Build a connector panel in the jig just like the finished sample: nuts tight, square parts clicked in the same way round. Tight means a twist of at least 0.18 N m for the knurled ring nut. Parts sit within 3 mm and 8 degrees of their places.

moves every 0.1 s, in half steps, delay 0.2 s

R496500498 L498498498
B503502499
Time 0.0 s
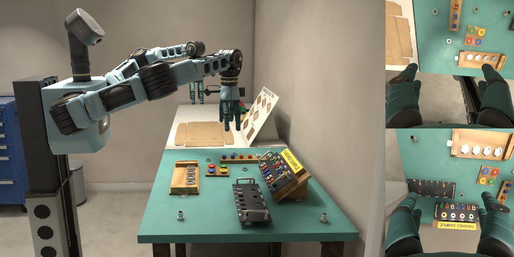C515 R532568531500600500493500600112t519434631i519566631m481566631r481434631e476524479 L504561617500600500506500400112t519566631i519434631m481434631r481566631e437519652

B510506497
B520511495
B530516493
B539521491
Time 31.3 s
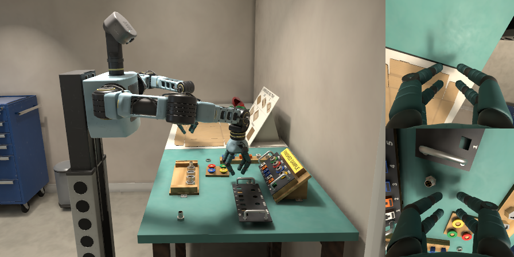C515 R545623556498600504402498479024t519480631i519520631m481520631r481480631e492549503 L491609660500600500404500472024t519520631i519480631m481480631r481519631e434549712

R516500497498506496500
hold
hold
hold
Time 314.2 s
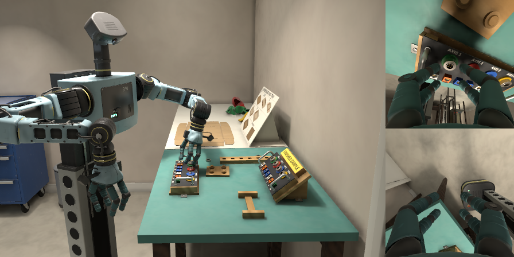C515 R441609460500600500415500552038t518473631i519527631m481526631r481474631e364549462 L493621584470595488538500408033t518525631i519475631m481474631r481526631e496570667

L543452528500524496500r500499500
L570454545502536494500m500502500r500499500
L601466562502550492500m500501500
L623478575502560490500
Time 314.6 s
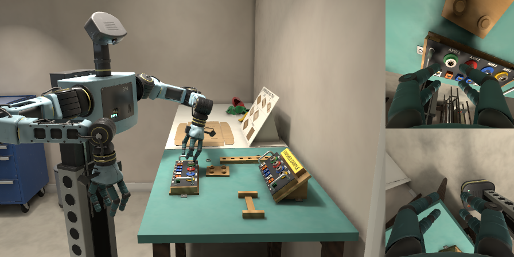C515 R441609459500600500415500552038t518473631i519527631m481526631r481474631e364549462 L496615586470595490532500405032t518524631i519476631m481475631r481525631e497567667

L637490584501568488500
L644496588501570488500
L646500590499572486500
L648502592499572486500
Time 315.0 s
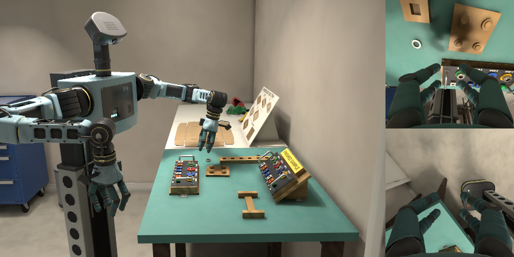C515 R441609459500600500415500552038t518473631i519527631m481526631r481474631e364549462 L514611597473596499501499400032t518524631i519476631m481476631r481525631e497564668

L648504592499572486500
L644508588497570486500
L637518582497566488500
L625532575497560488500
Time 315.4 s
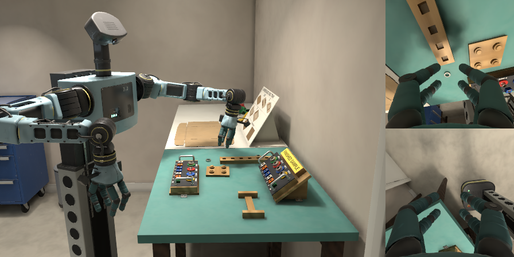C515 R441609460500600500415500552038t518473631i519527631m481526631r481474631e364549462 L539611612480598506462498407032t518524631i519476631m481476631r481524631e499561666

L609548567496554490500
L598558558496546490500
L582562549496540490500
L568558541498534492500
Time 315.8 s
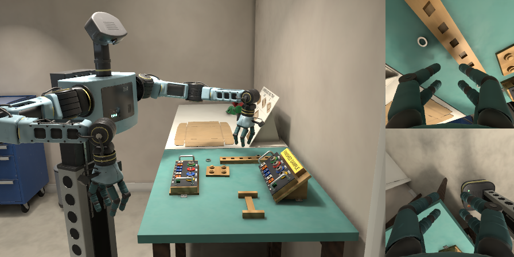C515 R441609460500600500415500552038t518473631i519527631m481526631r481474631e364549462 L560616624487599509433498426032t518524631i519476631m481476631r481524631e502561661

L551546532498526492500
L535532521500518494500
L519518513
hold
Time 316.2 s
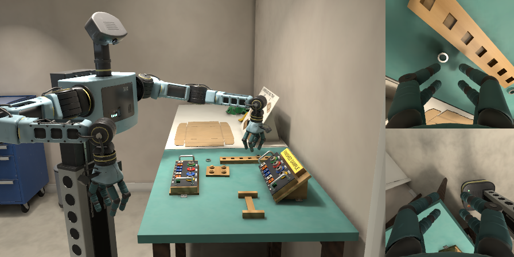C515 R441609460500600500415500552038t518473631i519527631m481526631r481474631e364549462 L572625631492599508420498441032t518524631i519476631m481476631r481524631e505563653

hold
hold
hold
hold
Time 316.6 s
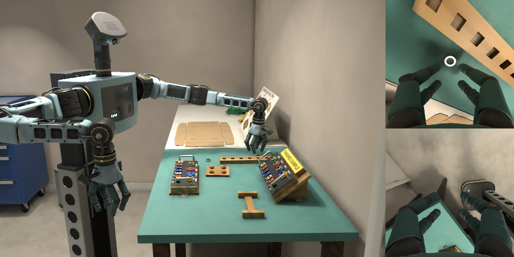C515 R441609460500600500415500552038t518473631i519527631m481526631r481474631e364549462 L575628633494599509417500444032t518524631i519476631m481476631r481524631e505563650

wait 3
L496504500
L496510498
L498518498
L498522498
L498522500
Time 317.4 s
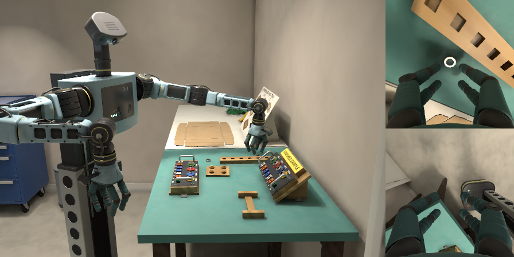C515 R441609460500600500415500552038t518473631i519527631m481526631r481474631e364549462 L575629633494599509417500444032t518524631i519476631m481476631r481524631e505563650

L496520500
L498514500
L498510500
hold
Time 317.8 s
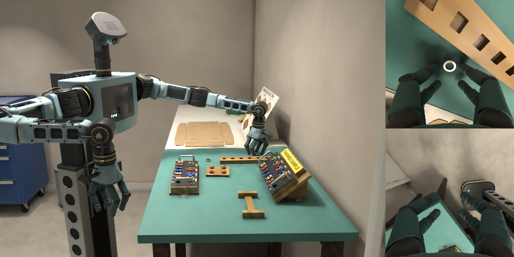C515 R441609460500600500415500552038t518473631i519527631m481526631r481474631e364549462 L575632632494599509417500444032t518524631i519476631m481476631r481524631e505565649

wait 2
L498502502500500500500t500501500
Lt500495500i500505500m500505500r500495500
L498500502
Li500505500r500495500
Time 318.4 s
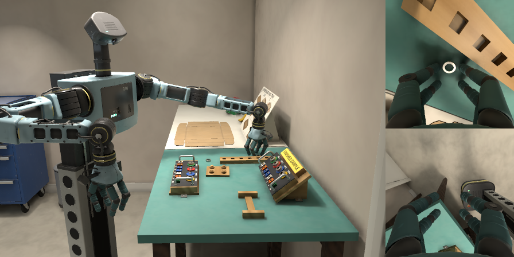C515 R441609460500600500415500552038t518473631i519527631m481526631r481474631e364549462 L575633632494599509417500444032t518524631i519476631m481476631r481524631e505565648

Lt500494500i500505500m500505500r500495500
Lt500494500i500505500m500505500r500495500
Lt500499500i500501500m500505500r500495500
Lm500505500r500495500
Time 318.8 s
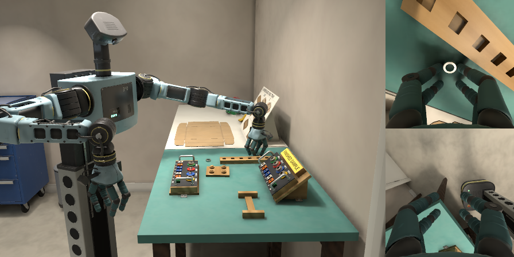C515 R441609459500600500415500552038t518473631i519527631m481526631r481474631e364549462 L575633632494599508417500444023t518520631i519480631m481481631r481519631e505565648

Li500500499m500505500r500495500
Lm500505500r500495500
Lm500505500r500495500
Lm500505500r500495500
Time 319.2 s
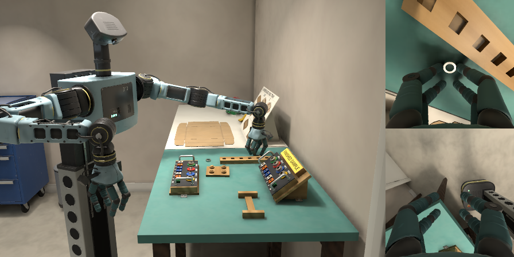C515 R441609460500600500415500552038t518473631i519527631m481526631r481474631e364549462 L575633632494599508417500444022t518519631i519480631m481486631r481513631e505565648

Lm500505500r500495500
Lm500505500r500495500
Lt500497499i500503499m500502499r500498499
Lt500496499i500505499m500503498r500496498
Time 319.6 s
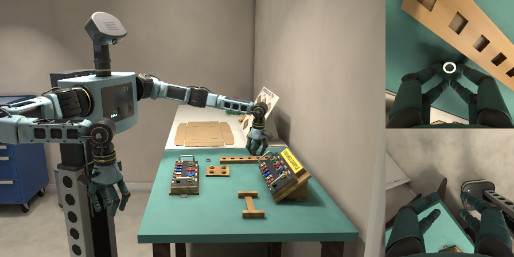C515 R441609460500600500415500552038t518473631i519527631m481526631r481474631e364549462 L575633632494599508417500444023t518519631i519480631m481492631r481508631e505565648

L494488502500496500500t500495499i500506499m500504498
L490474498500492500500r500496498
L480446489500482500500
L471424481500470500500i500506498
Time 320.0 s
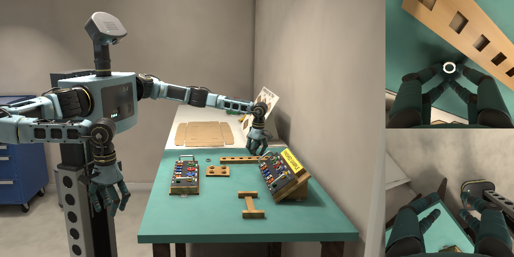C515 R441609460500600500415500552038t518473631i519527631m481526631r481474631e364549462 L575632632494599509418500443021t518518631i519481631m481493631r481506631e505565649

L453414468500452500500
L438420457500436500500
L424440445500418502500
L415464434498406502500
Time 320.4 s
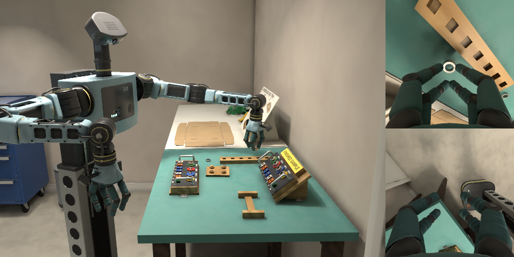C515 R441609460500600500415500552038t518473631i519527631m481526631r481474631e364549462 L570621628494600507429501429020t518517631i519481631m481493631r481506631e504562655

L409482426498398502500
L407492424498394502500
L409498422498392502500
L411500422498390502500
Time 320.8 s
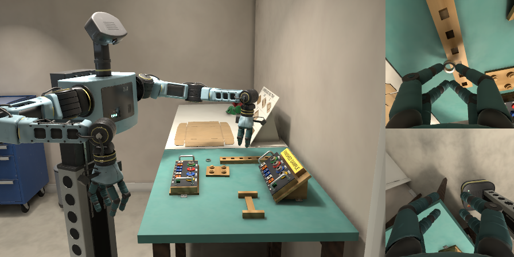C515 R441609460500600500415500552038t518473631i519527631m481526631r481474631e364549462 L557615617491600503474501404020t518517631i519481631m481493631r481506631e501562662

L413500422498390504500
L415498422498390504500
L417498422498392502500
L419500423498392502500
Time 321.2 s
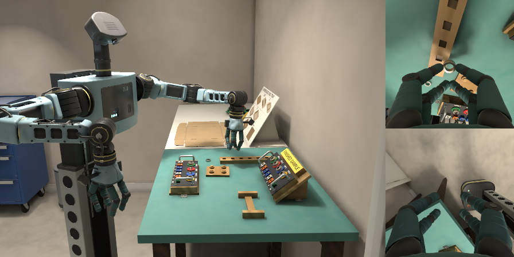C515 R441609460500600500415500552038t518473631i519527631m481526631r481474631e364549462 L543615604491600497534500406020t518517631i519481631m481493631r481506631e499564665

L421500425498392502500
L423500427498390502500
L425500431498392502500e507514478
L427500433498392502500e507518472
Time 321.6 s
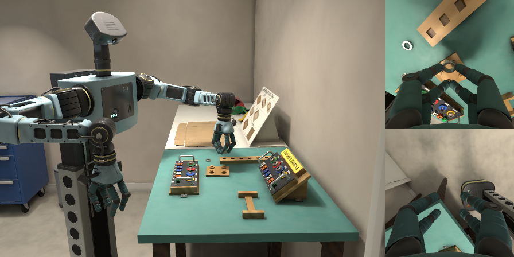C515 R441609460500600500415500552038t518473631i519527631m481526631r481474631e364549462 L530615592495600492582499442020t518517631i519481631m481493631r481506631e498567665

L429498435498392502500
L427498437498392502500
L428498441498392500500
L428500445498392500500
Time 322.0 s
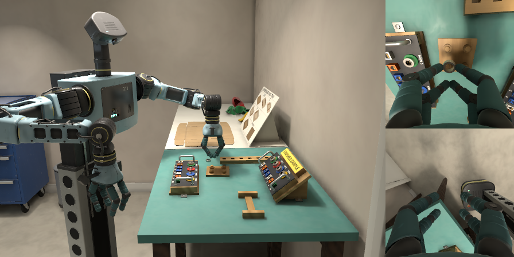C515 R441609460500600500415500552038t518473631i519527631m481526631r481474631e364548462 L519615580500599490600500500020t518517631i519481631m481493631r481506631e499569660

L432502451498400500500
L440502457498412502500
L453506468498434502500
L467508479498454502500
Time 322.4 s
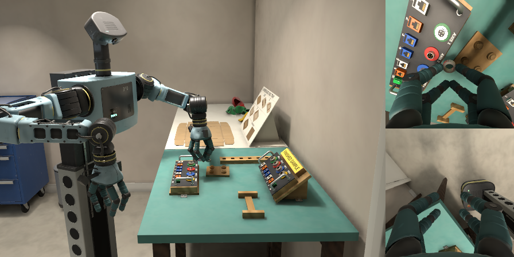C515 R441609459500600500415500552038t518473631i519527631m481526631r481474631e364548462 L508615571506599492583499555020t518517631i519481631m481493631r481506631e501575652

L480512489498474500500
L490512498
L496510502500496500500
L500506502
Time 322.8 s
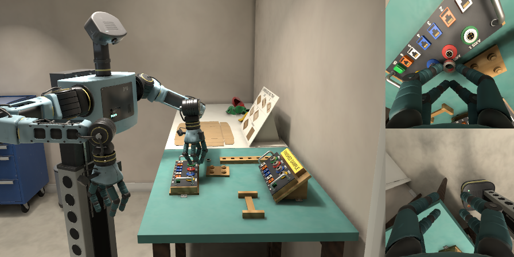C515 R441609459500600500415500552038t518473631i519527631m481526631r481474631e364548462 L502616567508599493567500575020t518517631i519481631m481493631r481506631e500578646

L500504502
hold
hold
hold
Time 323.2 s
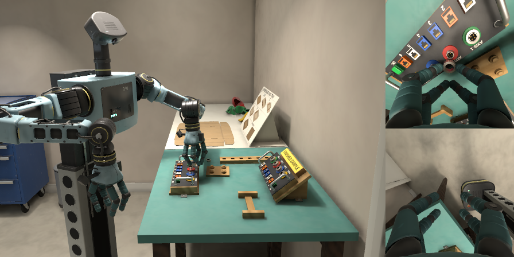C515 R441609459500600500415500552038t518473631i519527631m481526631r481474631e364548462 L502618567508599493566500575020t518517631i519481631m481493631r481506631e500579646

hold
hold
L500498504500498500500
hold
hold
L500500504
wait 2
L494500508
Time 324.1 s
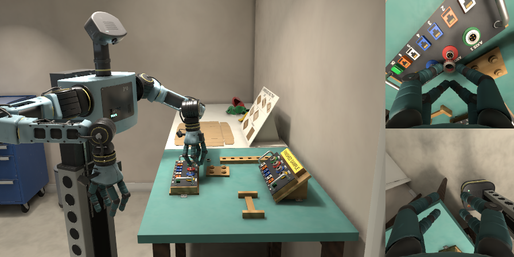C515 R441609459500600500415500552038t518473631i519527631m481526631r481474631e364548462 L502618567508599493565500576020t518517631i519481631m481493631r481506631e500579646

L487502513
L483504517
L483508519
L487510513
L492512508
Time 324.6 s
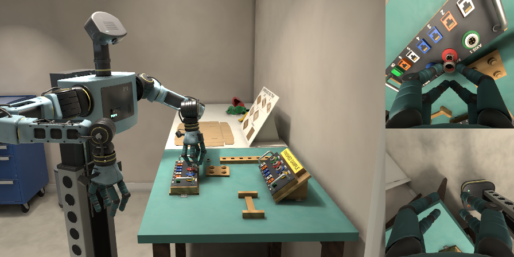C515 R441609459500600500415500552038t518473631i519527631m481526631r481474631e364548462 L501618569508599493565500576020t518517631i519481631m481493631r481506631e500579648

L496514504
L498516504
L500516502
L500512502
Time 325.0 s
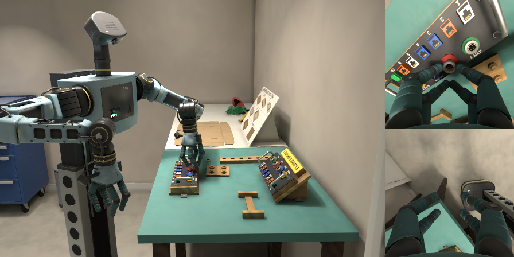C515 R441609459500600500415500552038t518473631i519527631m481526631r481474631e364548462 L500620570508599493565500576020t518517631i519481631m481493631r481506631e499580649

hold
hold
hold
Lt500498499i500504499m500503499r500497499
